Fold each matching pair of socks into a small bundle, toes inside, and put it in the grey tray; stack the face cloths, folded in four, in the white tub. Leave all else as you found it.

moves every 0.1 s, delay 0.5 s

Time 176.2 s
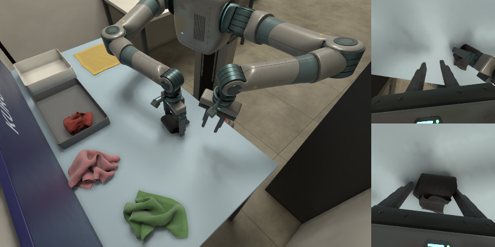C553 R488693395500600500446500584117e426619454 L524663370488598513409484538040e614591384

hold
R499500502500500500496
hold
R500500502500500500497
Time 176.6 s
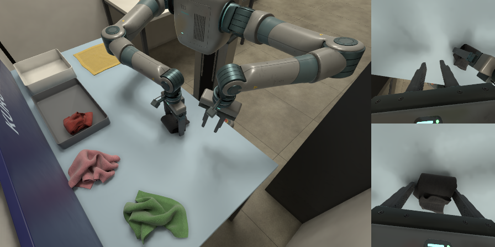C553 R488693395500600500446500584109e426619454 L524663370488598513409484538040e614591384

hold
hold
R500500501500500500496
hold
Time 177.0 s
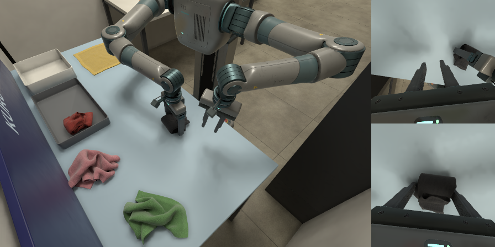C553 R488693395500600500446500584101e426619454 L524663370488598513409484538040e614591384

R500500501500500500496
hold
hold
hold
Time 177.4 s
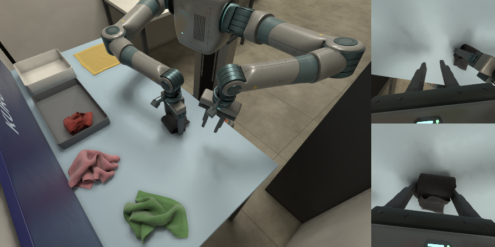C553 R488693395500600500446500584095e426619454 L524663370488598513409484538040e614591384

R500500502500500500496
hold
R500500502500500500496
hold
R500500501500500500497
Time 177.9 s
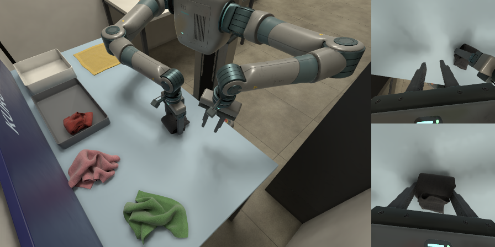C553 R488693395500600500446500584091e426619454 L524663370488598513409484538040e614591384

hold
R500500501500500500496
hold
R500500501500500500496
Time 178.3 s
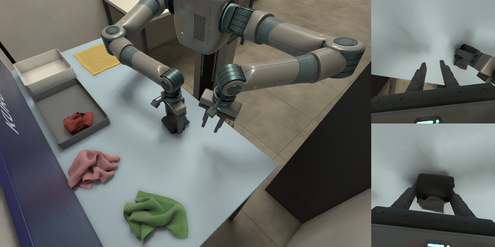C553 R488693395500600500446500584083e426619454 L524663370488598513409484538040e614591384

hold
R499500502500500500496
hold
R499500502500500500496
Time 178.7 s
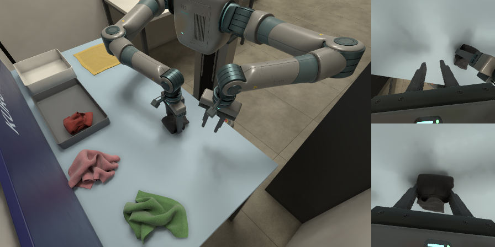C553 R488693395500600500446500584077e426619454 L524663371488598513409484538040e614591384

hold
R500500501500500500497
hold
R500500501500500500496
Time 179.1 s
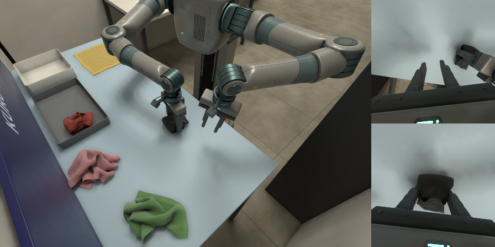C553 R488693395500600500446500584069e426619454 L524663370488598513409484538040e614591384

hold
R500500501500500500496
hold
R500500502500500500497
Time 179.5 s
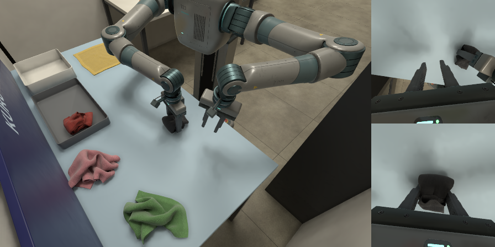C553 R488693395500600500446500584063e426619454 L524663370488598513409484538040e614591384

hold
R500500502500500500496
hold
R500500502500500500496
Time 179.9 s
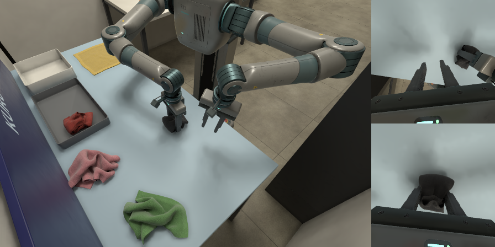C553 R488693395500600500446500584056e426619454 L524663370488598513409484538040e614591384

hold
R500500501500500500497
hold
R500500501500500500496
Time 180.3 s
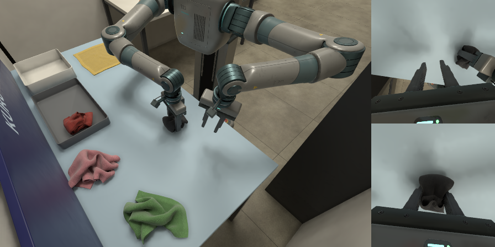C553 R488693395500600500446500584051e426619454 L524663370488598513409484538040e614591384

hold
R500500501500500500496
hold
R499500502500500500496
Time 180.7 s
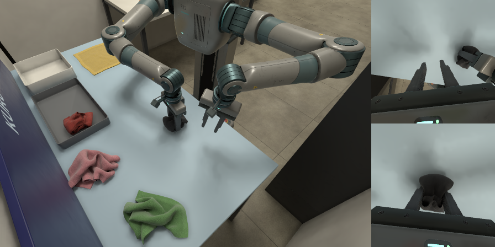C553 R488693395500600500446500584046e426619454 L524663370488598513409484538040e614591384

hold
R499500502500500500496
hold
R500500501500500500496
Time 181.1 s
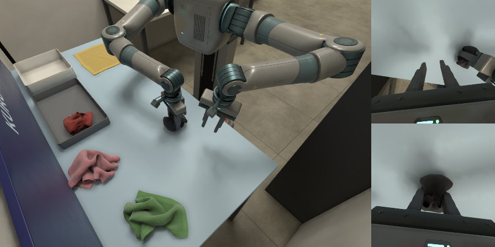C553 R488693395500600500446500584040e426619454 L524663370488598513409484538040e614591384

hold
R500500501500500500496
hold
hold
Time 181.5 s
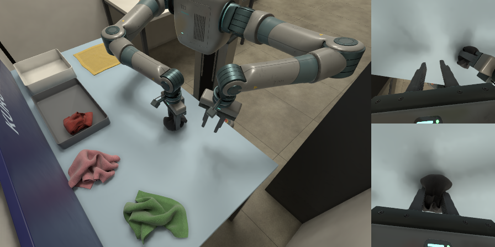C553 R488693395500600500446500584036e426619454 L524663370488598513409484538040e614591384

hold
R500500501500500500496
hold
hold
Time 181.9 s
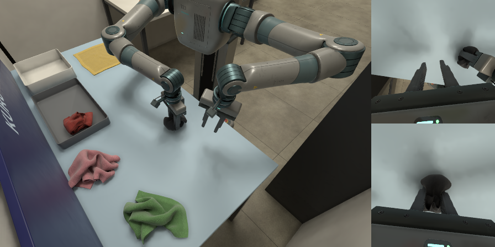C553 R488693395500600500446500584032e426619454 L524663370488598513409484538040e614591384

hold
R500500501500500500496
hold
hold
R500500502500500500496
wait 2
R499492502
R498482502
R497470502
R496462502
R496458502
R495458502e498474500 Le498501499
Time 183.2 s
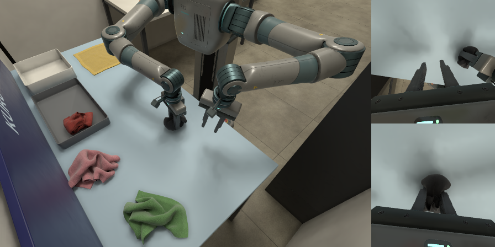C553 R488693395500600500446500584029e426619454 L524663370488598513409484538040e614591384

R495461502
R493467503
R491474504
R486480504
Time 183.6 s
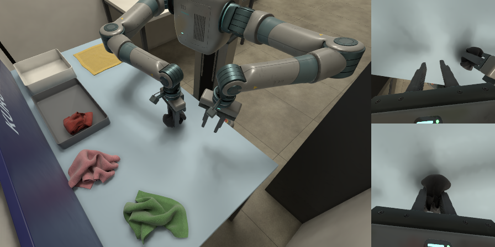C553 R487686396500600500446500584029e425615454 L524663370488598513409484538040e614591384

R480485506
R474487507
R466488509500499500500
R459489511
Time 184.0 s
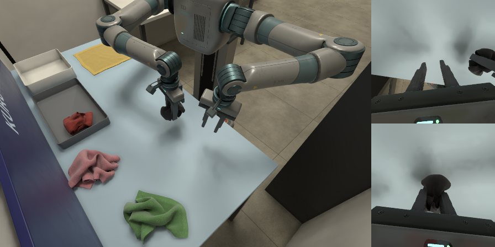C553 R486674396500600500446500584029e424608454 L524663370488598513409484538040e614591384

R453490513
R448490514500499500500
R443490515500498500500e463494527
R439491515
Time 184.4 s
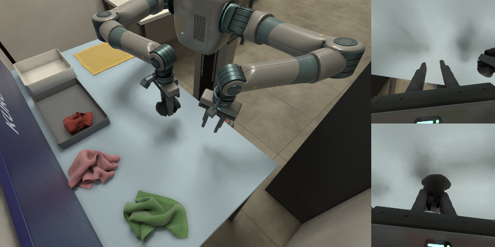C553 R481669397500600500446500584029e420605457 L524663370488598513409484538040e614591384

R436492516500498500500
R434493517
R432493518500498500500
R430493518500498501500
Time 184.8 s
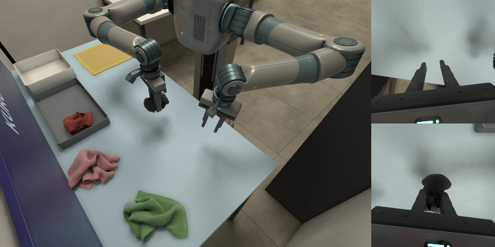C553 R467666400500600500445500583029e410604463 L524663370488598513409484538040e614591384

R430494518500498501500
R430495517501498501500e472498534
R432496517501498500500
R434496516500498500500
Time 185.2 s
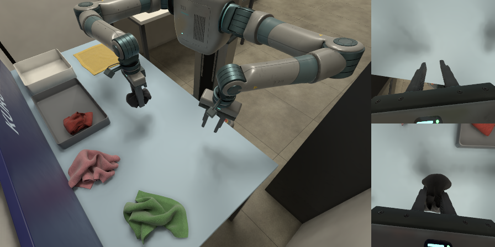C553 R448664404500600500443500582029e397603473 L524663370488598513409484538040e614591384

R436497516500498500500
R439498515500498501500
R440499514500498501500
R440501513500497501500
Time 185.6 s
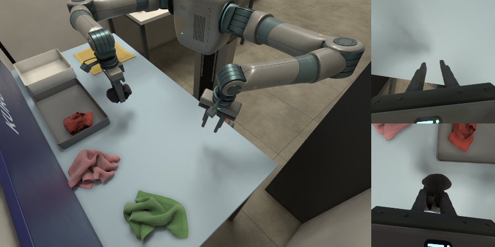C553 R425662410500600500441500581029e385602487 L524663370488598513409484538040e615591384

R437503513e488501522
R435504514500497500500
R433506514
R433507514500497500500
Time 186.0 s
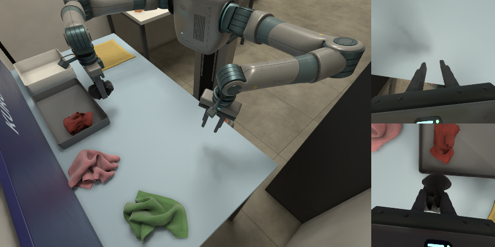C553 R405661414500600500439500580029e379603496 L524663370488598513409484538040e615591384

R435510513500497501500
R438512513499497501500
R445513512
R451513511499498501500
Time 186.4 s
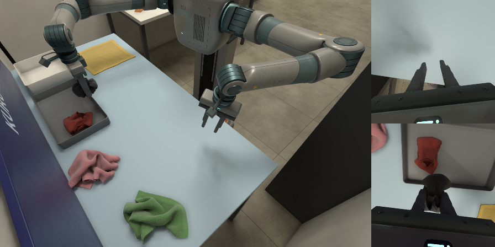C553 R386662418500600501437500578029e375604502 L524663370488598513409484538040e615591384

R462514509500498501506e500505499
R472515508
R483519506
R490523505
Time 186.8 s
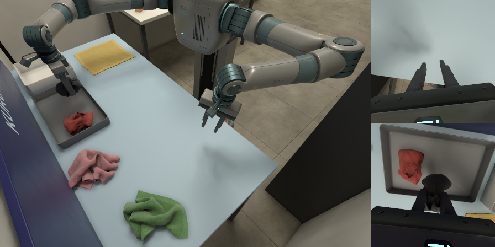C553 R368665421501600501435500576029e373605505 L524663370488598513409484538040e615591384

R495528504
R497532503
R499535503
R499535502499500500500
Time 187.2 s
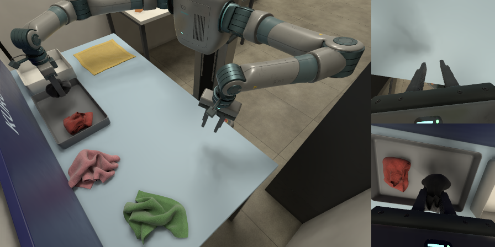C553 R354670424500600500433500575028e372608507 L524663370488598513409484538040e615591384

R500531502
R499525502
R500517502
hold
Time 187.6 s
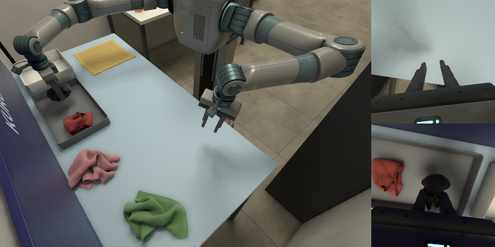C553 R353678424500600501433499575028e372611507 L524663371488598513409484538040e615591384

hold
hold
hold
R500499501500500500490
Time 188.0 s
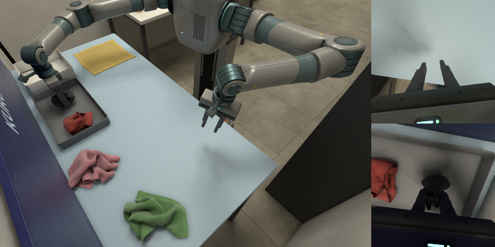C553 R352688425500600500433500575028e372617508 L524663370488598513409484538040e615591384

R500500501500500500510
R501501501500500500508
R501501501500500500504
hold
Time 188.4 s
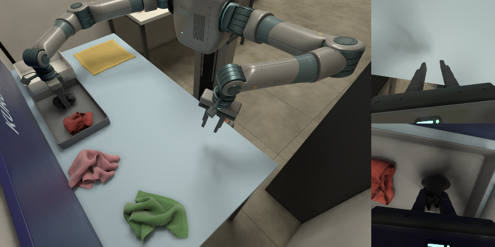C553 R352690425500600500433500575028e372618508 L524663370488598513409484538040e615591384

R500499502500500500511
R500498502
R500497502500500500509
R500497501
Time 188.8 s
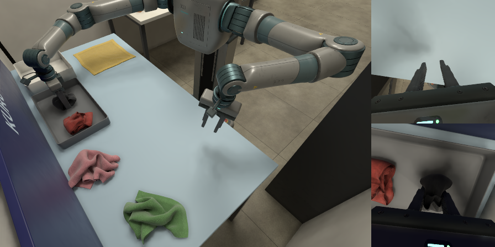C553 R352691425500600500433500575033e372618508 L524663370488598513409484538040e615591384

R500497501500500500510
R500497501
R500497501500500500509
hold
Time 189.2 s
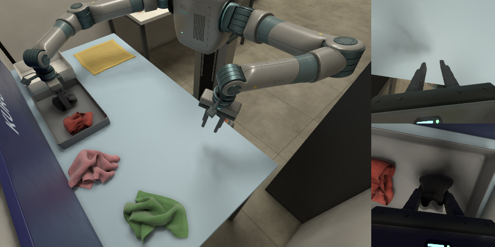C553 R352691425500600500433500575060e372619508 L524663370488598513409484538040e615591384

R501498501500500500510
R501498501
R501497501500500500509
R500497501
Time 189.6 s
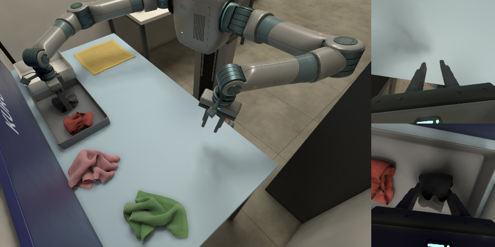C553 R352690425500600500433500575079e372618508 L524663370488598513409484538040e615591384

R500497501499500500510
hold
R500498502500500500509
R500498502500500500500
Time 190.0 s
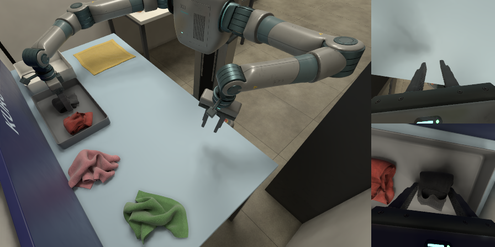C553 R352690425500600500433500575098e372618508 L524663370488598513409484538040e615591384

R500496501e501496496
R501493501 Le497500499
R501488502
R502481503
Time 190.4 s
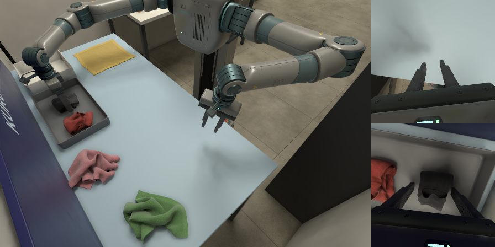C553 R352689425500600500433500575117e372618508 L524663370488598513409484538040e615591384

R503478504
R503474503
R503472503
R502471503
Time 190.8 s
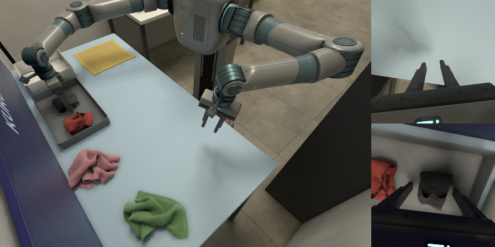C553 R352688425500600500433500575117e372617508 L524663370488598513409484538040e615591384

R503471504
R502471504
R502473504
R502478503
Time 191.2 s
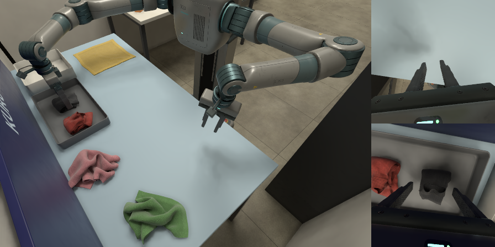C553 R353682425500600500433500575117e372613509 L524663371488598513409484538040e615591384

R502482502
R501488502
hold
hold
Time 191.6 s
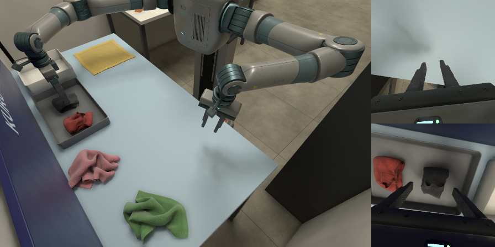C553 R354673426500600500433500575117e371609510 L524663370488598513409484538040e615591384

hold
hold
B500497497
B500488488
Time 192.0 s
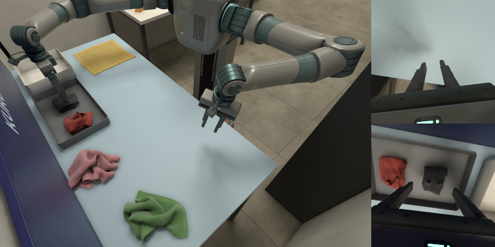C553 R354668426500600500433500575117e371606510 L524663370488598513409484538040e615591384

B500475475
B500461462
B500450451
B499442443
B499437438
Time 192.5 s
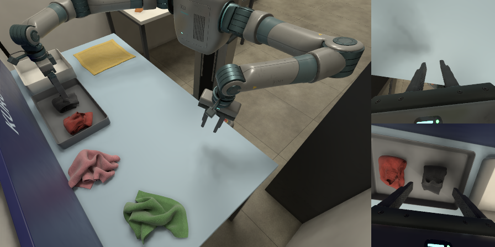C553 R353667428500600500434500575117e371606511 L523663371488598513409484539040e614591384

L503499501500500500500 B498434435
R503497500 B498435435
B498438438
B499445445
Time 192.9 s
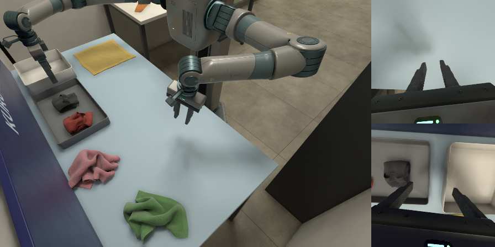C553 R329668460500600500443500582117e359606536 L491663384490598514414484549040e588590385

B499454454
B500466465
B500478478
B500491491
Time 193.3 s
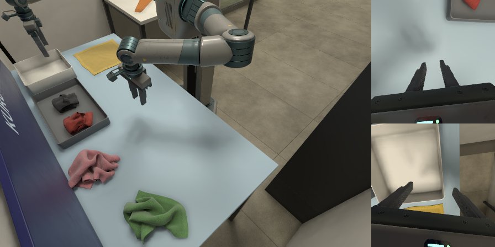C553 R300668516500600500459500591117e343606585 L445663411493598516425484564040e541591395

hold
hold
hold
hold
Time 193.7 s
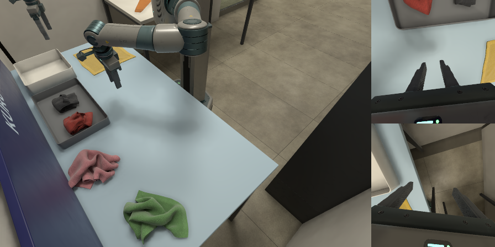C553 R286668557500600499471501596117e338606623 L417662434495599516434485573040e507591407

hold
hold
hold
R502499501500500500494 L500499502
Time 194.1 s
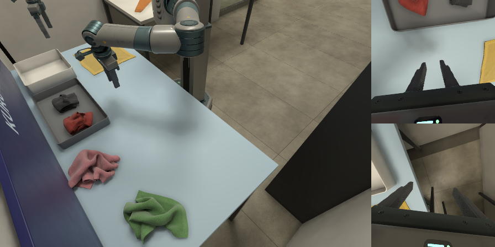C553 R287667557500600500471500596117e337606626 L417663434495598517434484573040e504591409

R509499502500499500500 L495500507
R516500504500498500493 L489500515499500500500
R525500506500496500500 L482501522
R532501507500495500494 L477501528
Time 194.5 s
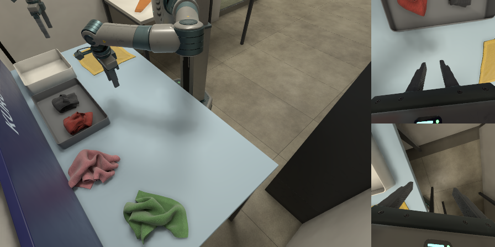C553 R286668558500600500472500596117e337606627 L416663435495598517434484574040e504591409

R538501508500495500500 L473501532498500500500
R542501508500494500493 L471502535498500499497e453485506
R546501509500494499500 L468502538e450484508
R549501510500493499493 L466503541498500500500e446484511
